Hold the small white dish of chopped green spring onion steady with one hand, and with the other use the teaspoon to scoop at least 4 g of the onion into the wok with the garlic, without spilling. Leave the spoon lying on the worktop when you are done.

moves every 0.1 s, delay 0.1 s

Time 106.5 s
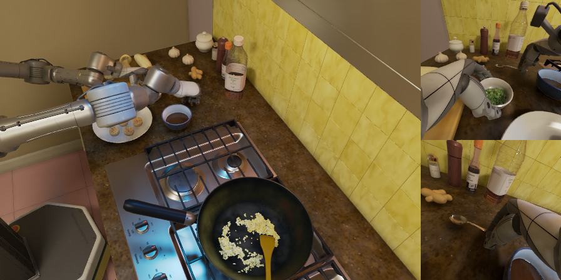C549 R486714493502596527598492519000t518540622i520555624m507548572r489545564e441630394 L443714505551576459428512432076t511495634i526400636m507406635r489453560e316707529

Rm500500498r500500498
hold
Rm500501498r500501498
R499497500
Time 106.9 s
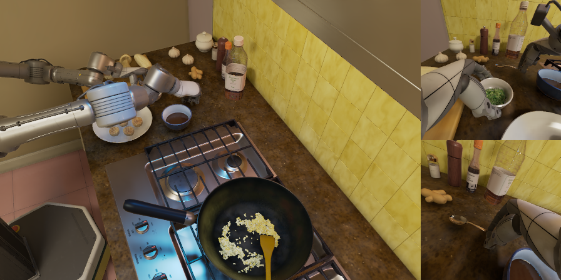C549 R486714493502596527598492519000t518540622i520556624m507548570r489546562e441630394 L443714505551576459428512432076t511495634i526400636m507406635r489453560e316707529

R499494500
R499490500500499500500
R500486501499497499500
R502482504498495499500
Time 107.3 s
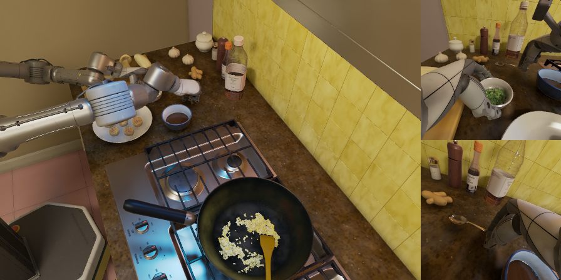C549 R486712493502596527598492520000t518540622i520556624m507549569r489547561e441629394 L443714505551576459428512432076t511495634i526400636m507406635r489453560e316707529

R505478506496493499500
R506476508495491498500e493484514
R508473511494489498500t500506498i501494497m500500499r500500499
R509473512493487498500t500507498i501493496
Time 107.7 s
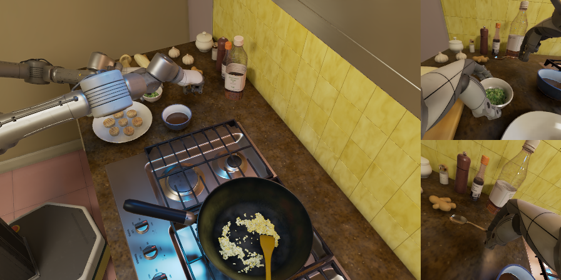C549 R489703496501598521595492532000t518540622i520556624m507549569r489547561e440623396 L443714505551576460428512432076t511495634i526400636m507406635r489453560e316707529

R510474513492485497500t501508497i502492495
R511476514492484497500t501510496i502490494
R510476514492484497500t501511496i502489494
R507478512492485496500t501512495i502488493
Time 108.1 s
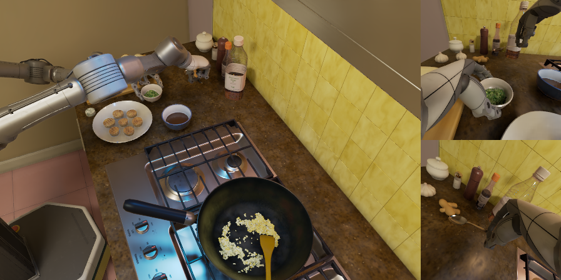C549 R494693501501600510585494553000t518540622i520556624m507549568r489547560e436617403 L443714505551576460428512432076t511495634i526400636m507406635r489453560e316707529

R501480509493485494500t501512495
R495482507494485493500t501512496
R489485504495486492500t501510496i500490494e496493505
R484488501495487490500t501506498i499494496r500500501
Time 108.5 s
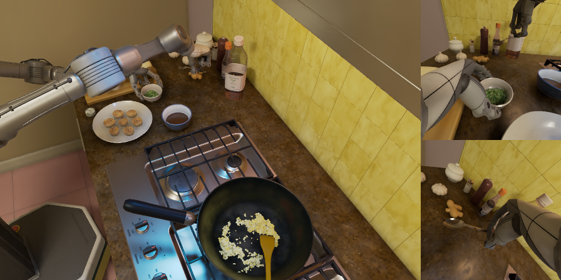C549 R495685505508600501570494571000t518540622i522555624m507549568r489547560e433616408 L443714505551576459428512432076t511495634i526400636m507406635r489453560e316707529

R479491498496487489500t500505498i499495497m500500501
R475493497497487489500t500505498m500500502r500499502
R473494495497487488500i501494497
R472495495497487488500t500505498m500499502r500499502
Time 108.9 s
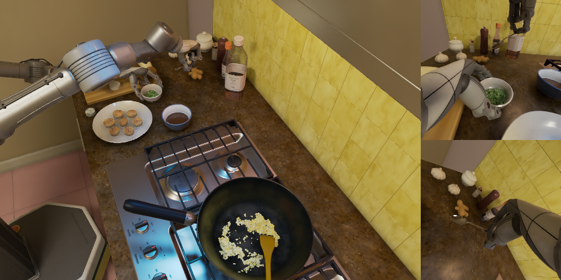C549 R487681505525597498554488583000t518540622i520556624m507548569r489546562e432609404 L443714505551576459428512432076t511495634i526400636m507406635r489453560e316707529

R472495495497487489500t500505498m500499502e501493489
R471496495498487489500t501506498r500500502e501494490
R471496495498487489500i501493496e502497489
R473495495497488489500t501507497i501492495e503500491
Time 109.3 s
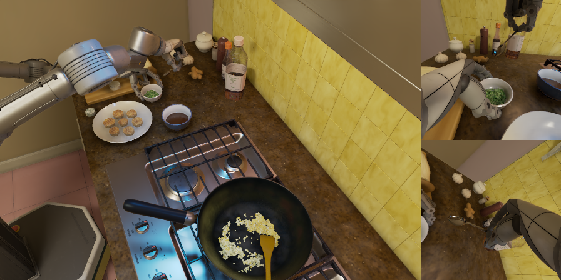C549 R475679503543590501534483593000t518540622i520556624m507547571r489545564e433604397 L443714505551576459428512432076t511495634i526400636m507406635r489453560e316707529

R476495496497489490500t501508497i501491495e502501493
R478496496498490491500t501509497r500500499e502501494
R482497497498491492500t501507498i502493496m499500499e501500496
R486497498499493494500t500505498i501495497m499500500
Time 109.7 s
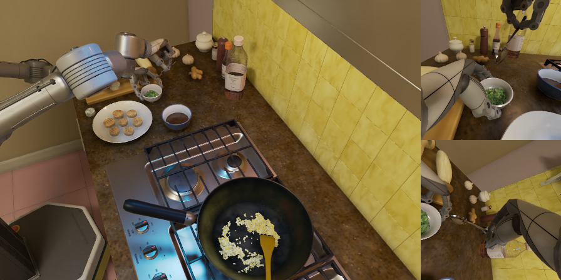C549 R466677502555583506516483597000t518540622i520556624m507547571r489546564e434604393 L443714505551576459428512432076t511495634i526400636m507406635r489453560e316707529

R490498498499496497500
R494499498499498498500i501494497
Rt500506498m500501499r500500498
Ri501494497
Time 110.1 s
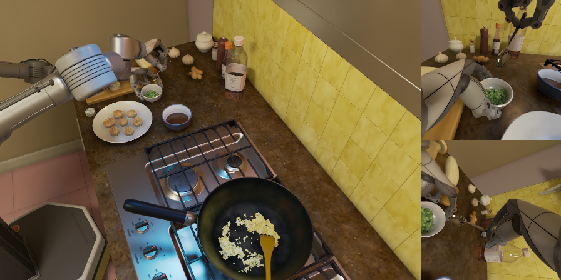C549 R463677502559580508509483598000t518540622i520556624m507547571r489545563e434603391 L443714505551576459428512432076t511495634i526400636m507406635r489453560e316707529

hold
Rm500500498r500501499
hold
hold
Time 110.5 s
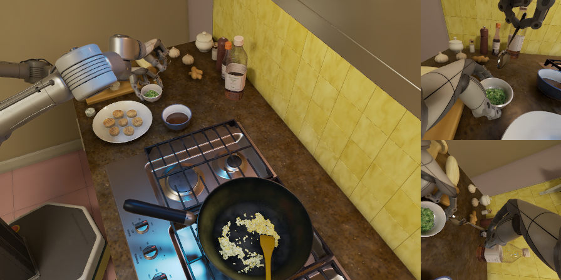C549 R463677502559580508509484598000t518540622i520556624m507548569r489546561e434603391 L443714505551576459428512432076t511495634i526400636m507406635r489453560e316707529

R497501499500499498500
R496505499501499496500
R495511499501499493500
R494517499501499490500
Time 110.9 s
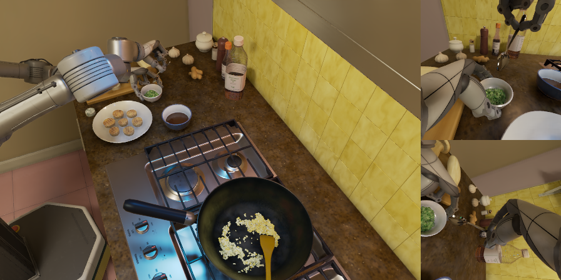C549 R462678501563578509508482598000t518540622i520556624m507548568r489546561e435605391 L443714505551576459428512432076t511495634i526400636m507406635r489453560e316707529

R493519499502498488500
R492520499502498487500i501493496 Lt502485500m499507499
R492518499502499489500i501494496e504520511
R493515499501499492500
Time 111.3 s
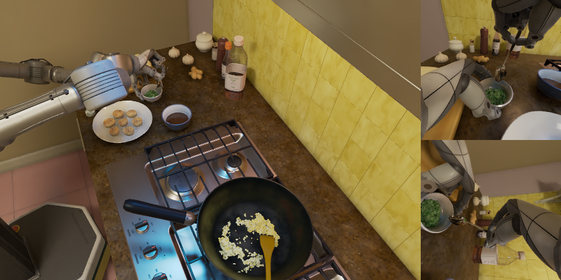C549 R460686501575566512502479598000t518540622i520556624m507548568r489546561e438614393 L443714505551576459428512432076t511495634i526400636m506406635r489453560e316707529

R495512499500499494500i501493496
R497511499
R499508499
R499508499500500501500t500505498i501494497
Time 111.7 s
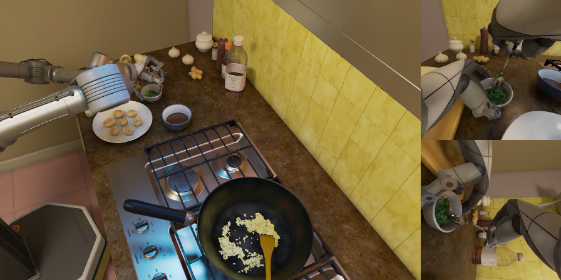C549 R459692501579560513500479598000t518540622i520556624m507548568r489546561e439619396 L443714505551576459428512432076t511495634i526400636m506406635r489453560e316707529

R499508499501500504500
R500507500501500507500m500500501r500499501
R502505499501500509500
R502504499501500510500
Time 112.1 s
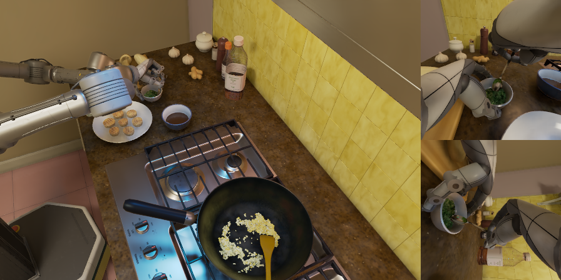C549 R459695501574565513502478598000t518540622i520556624m507548569r489546561e440622396 L443714505551576459428512432076t511495634i526400636m506406635r489453560e316707529

R502503499501500510500
R503504499501500511500e501501496
R503504499501500511500m500500502r500500501
R503503499501500511500
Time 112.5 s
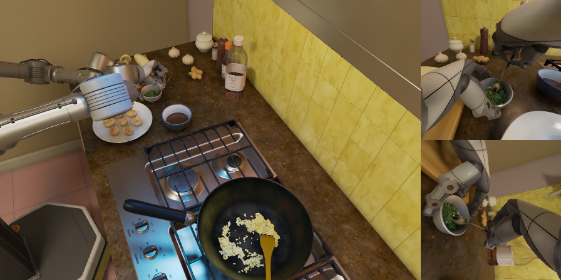C549 R460698501563576514505477597000t518540622i520556624m507548569r489546562e440622393 L443714505551576459428512432076t511495634i526400636m506406635r489453560e316707529

R502504499501500510500
R502504499501500510500
R501505499501500511500
R501506499501500511500
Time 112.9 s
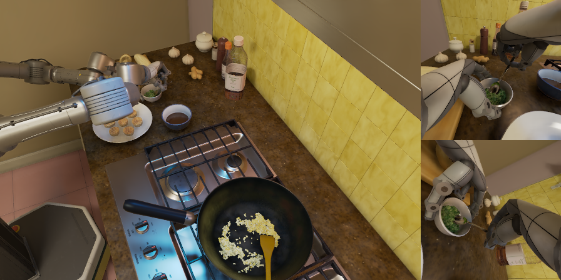C549 R461700501550585515509477597000t518540622i520556624m507548570r489546563e441623390 L443714505551576459428512432076t511495634i526400636m506406635r489453560e316707529

R501506499501500510500
R500506500501500510500 Lt501485500i500506500m500507500
R499506500501500511500 Lt501485500
R499505500501500511500 Lt501485500
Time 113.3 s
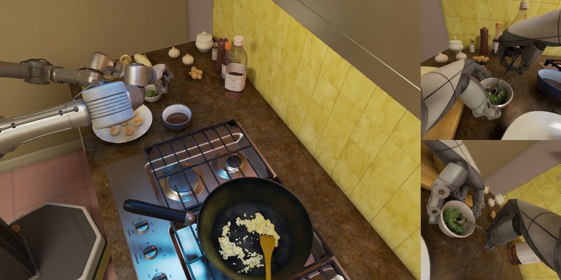C549 R461704501536592516513478597000t518540622i520556624m507548570r489546563e442625388 L443714505551576459428512432076t511495634i526400635m506406635r489453560e316707529

R499505499501499510500 Lt501485500
R500504499501500510500 Lt501485500
R500503499501500510500 Lt501485500
R499502500501500511500 Lt501484500
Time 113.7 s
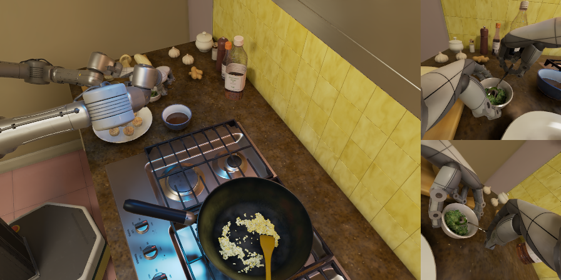C549 R461706501521596518516479596000t518540622i520556624m507548570r489546563e442626387 L443714505551576460428512432076t511495634i526400635m506407636r489453560e316707529

R499501500501500511500 Lt501484500
R500499499501500510500 Lt501484500
R503497499501500510500 Lt501485500
R505495499501500510500 Lt501485500
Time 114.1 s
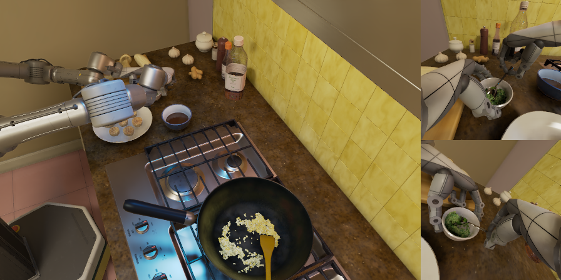C549 R461707501505598519519480596000t518540622i520556624m507548570r489546563e442624388 L443714505551576459428512432076t511495634i526400635m506406636r489453560e316707529

R506494499501500510500t500507498i501493496m500501499r500501499 Lt501485500
R505493499501500511500m500501498r500501498 Lt500485500
R504493499501501511500t500506498i501494496 Lt500485500
R505494499501501510500t501507497i502492495 Lt500485500
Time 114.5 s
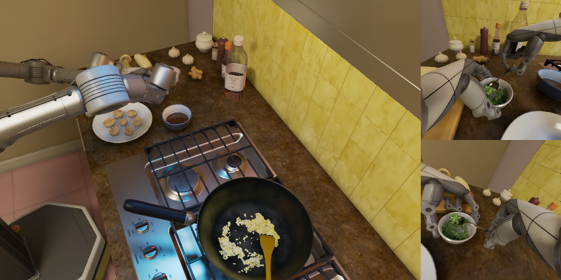C549 R463705501489597521522482596000t518540622i520556624m507549569r489546561e439618393 L443714505551576460428512432076t511495634i526400635m506406636r489453560e316707529

R504495499500500510500t500506498i501494497m500500499e494497519 Lt500485500
R504494499500500510500 Lt500485500
R503495499501500511500e498507512 Lt500485500m501507499
R503496499501500511500i501494496e501513508 Lt500485500
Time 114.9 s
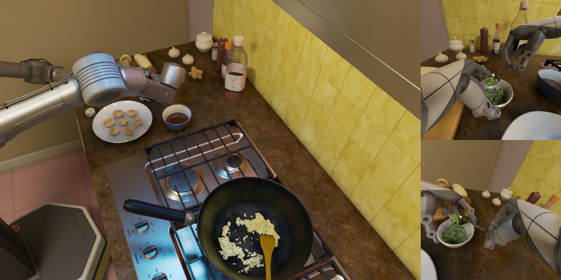C549 R464703501472594522525485596000t518540623i520556624m507549568r489547561e436615399 L443714505551576459428512432076t511495634i526400635m506406636r489453560e316707529

R501498499501500511500e503517506 Lt500485500
R500499498501500511500e504519504 Lt500485500m500507499
R499499499501500511500 Lt500485500
R498499499501500510500e504520504 Lt500485500
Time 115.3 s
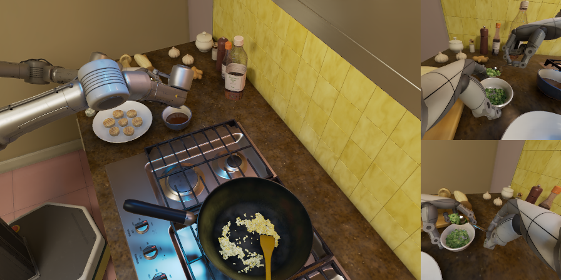C549 R465702501459588523527488595000t518540622i520556624m507549568r489547561e438619400 L443714505551576460428512432076t511495634i526400635m507406635r489453560e316707529

R497498500501500510500e505523501 Lt500485500
R498499499501500511500 Lt500485500
R498499499502500511500e504525504 Lt500485500
R498500499501500510500e503525501 Lt500485500
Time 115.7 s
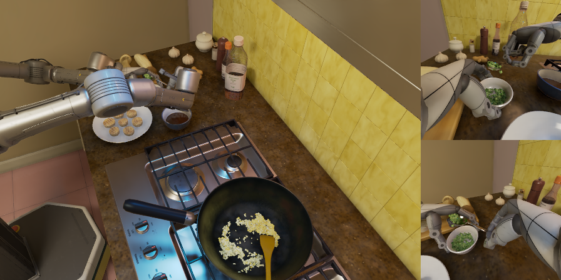C549 R464702501446581524529491595000t518540622i520556624m507549568r489547561e439626400 L443714505551576460428512432076t511495634i526400635m507406635r489453560e316707529

R498500499501500507500 Lt500485500
R498499499501500504500e501514504 Lt500485500
Re501511503 Lt500485500
R498499499500500501500 Lt500485500
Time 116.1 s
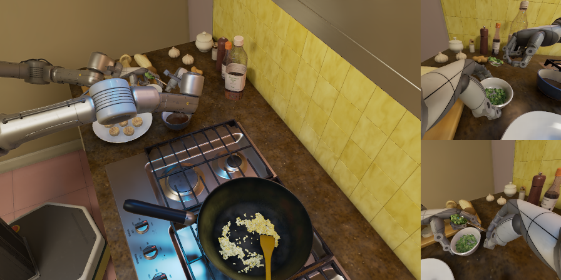C549 R463702501439575525529493595000t518540622i520556624m507549568r489547561e440632399 L443714505551576459428512432076t511495634i526400635m507406635r489453560e316707529

Lt500485500
Lt500485500
Lt500485500
Lt500485500
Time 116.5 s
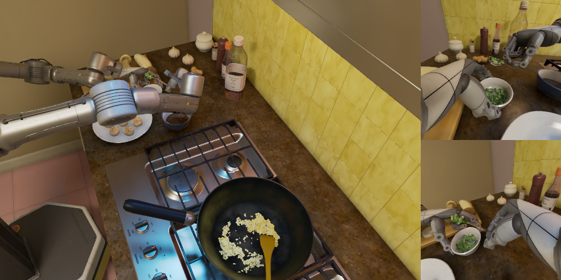C549 R463702501438575525529493595000t518540622i520556624m507549568r489547561e441633399 L443714505551576459428512432076t511495634i526400635m507406635r489453560e316707529

Lt500485500
Lt501485500
R499497499 Lt501485500
R500495497499500500500 Lt501485500
R502493494e501505499 Lt501485500
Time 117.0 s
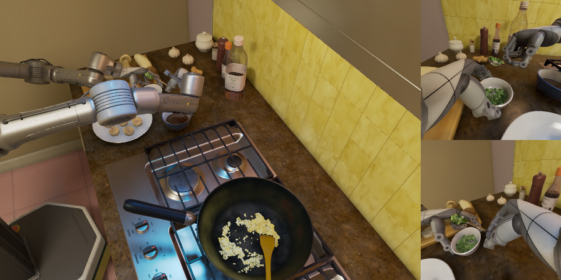C549 R463702501438575525529493595000t518540622i520556624m507549568r489547561e441633399 L443714505551576459428512432076t511495634i526400635m507406635r489453560e316707529

R504490490498500500500e503507495 Lt501485500
R508488485497500500500e502504491 Lt501485500
R510485480497501500500e503499489 Lt501485500
R512483475498502499500e504496483 Lt501485500
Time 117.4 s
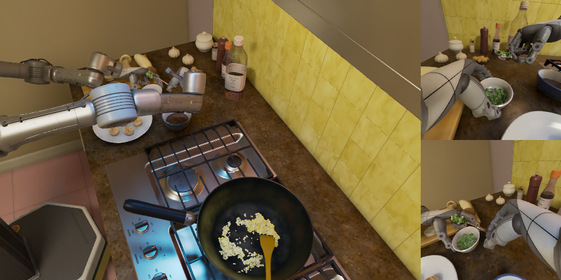C549 R466697496438576522530496595000t518540622i520556624m507549568r489547561e442632393 L443714505551576459428512432076t511495634i526400635m507406635r489453560e316707529

R514482470498503499500e503492478 Lt501485500
R516482466498504498500 Lt501485500i499506501
R518483463498506497500 Lt501485500
R518485461498506497500 Lt501485500
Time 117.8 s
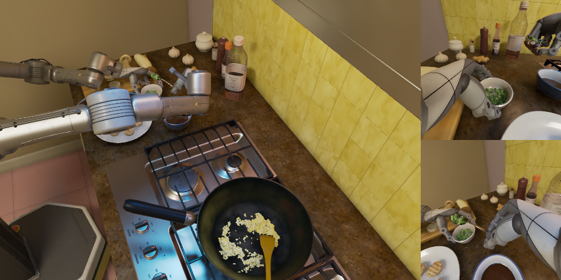C549 R472691485441577523534498594000t518540622i520556624m507549568r489547561e443627384 L443714505551576459428512432076t511495634i526400635m507406635r489453560e316707529

R518487460498506498500e500494470 Lt501485500
R519490458499506498500e500498469 Lt501485500
R520491456499506498500t501507498i502493496e499497471 Lt501485500
R520492455499505498500t500506498 Lt501485500
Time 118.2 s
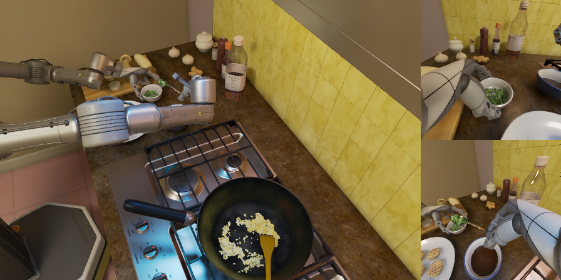C549 R481686468447580527543498590000t518540622i520556624m507549568r489547561e443622369 L443714505551576459428512432076t511495634i526400636m507406635r489453560e316707529

R520494455499504499500 Lt501485500
R521496454499504499500t500505498 Lt501485500
R521496453499504499500e498508477 Lt501485500
R521496452499504500500e498510479 Lt501485500
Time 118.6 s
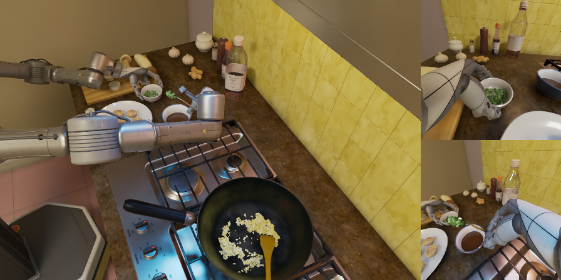C549 R491684448450582530549498587000t518540623i521556624m507549568r489547561e441621356 L443714505551576459428512432076t511495634i526400636m507406635r489453560e316707529

R520496453499505500500 Lt501485500
R520497453499505499500 Lt501485500
R520496453498506499500 Lt501485500
R520496453498507499500 Lt501485500
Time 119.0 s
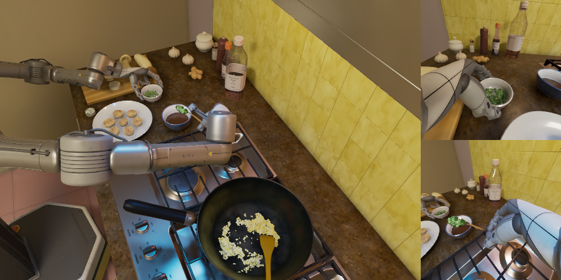C549 R501683428453582532556499583000t518540622i521556624m507549568r489547561e440623345 L443714505551576460428512432076t511495634i526400636m507406635r489453560e316707529

R520495452498509498500e496508482 Lt501485500
R520495452498510498500e496508483 Lt501485500
R520495452498511498500e496504486 Lt501485500
R520494453498512498500 Lt501485500
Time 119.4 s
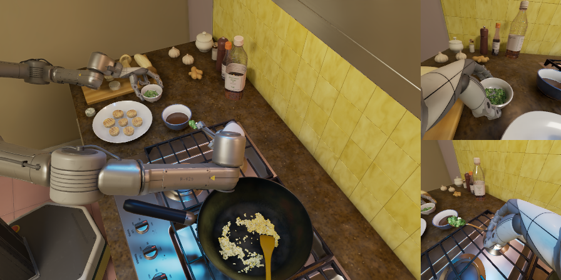C549 R511682407459584536566500575000t518540622i521556624m507549568r489547561e437625336 L443714505551576460428512432076t511495634i526400636m507406635r489453560e316707529

R519494454498512498500 Lt501485500
R519495453498512497500 Lt501485500
R520495453497512497500i500493496 Lt501485500
R519494455496511497500 Lt501485500
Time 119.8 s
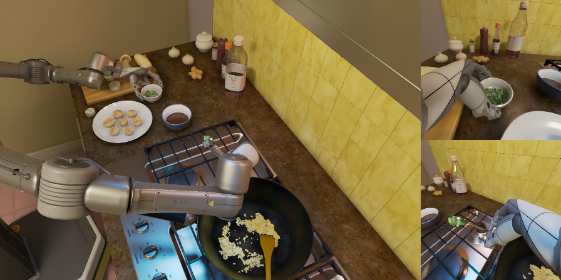C549 R520680387469586540578499562000t518540622i521556624m507549568r489547561e434625330 L443714505551576459428512432076t511495634i526400636m507406635r489453560e316707529

R518494457494509496500t501506498 Lt501485500
R517494459491508496500t501508497i502491495 Lt501485500
R516494461489507496500t501509496i502490494 Lt501485500
R515494463487505495500t501511496i502489494e507510511 Lt501485500
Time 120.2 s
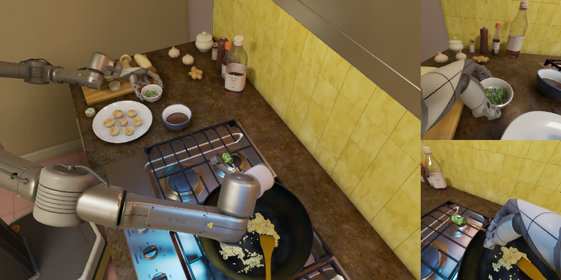C549 R530679367478591536586500551000t518540622i520556624m507549568r489547561e434627328 L443714505551576460428512432076t511495634i526400636m507406635r489453560e316707529

R514494465485504495500t501512495i502488492e509514514 Lt501485500
R513495468484503495500t501513495i502487492r500500499 Lt501485500
R511495472483502495500t501510496i501489493 Lt501485500
R509495478482502495500t501510496i502489494m500500501r499500500 Lt501485500
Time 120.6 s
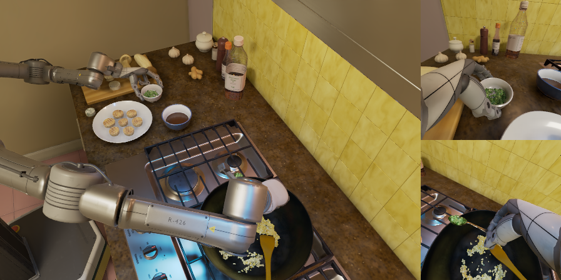C549 R537677351487597518590504544000t518540622i520556624m507549568r489547561e436630332 L443714505551576460428512432076t511495634i526400636m507406635r489453560e316707529

R506494483482502495500t501510496r500500501 Lt501485500
R503494489482501496500t501509496i502490494 Lt501485500
R501494495482501497500t501510496i501489493m500500501e500490509 Lt501485500
R499495502481500497500t501511496i501488493e500487508 Lt501485500
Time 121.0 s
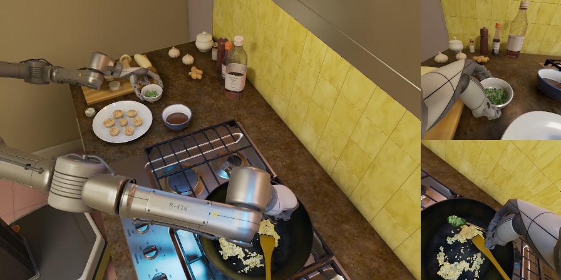C549 R542676341493600493591509541000t518540622i521556624m507549569r489547561e437628335 L443714505551576460428512432076t511495634i526400636m507406635r489453560e316707529

R497494506481500497500t501509496i501490494e498484507 Lt501485500
R496493509482500497500t501507497i502492495r500499501e499484510 Lt501485500
R496493511482500497500t501508497i501491495m500499501e501486514 Lt501485500
R496494512481500497500t500506498i501493496m500499502r500499502e503487517 Lt501485500
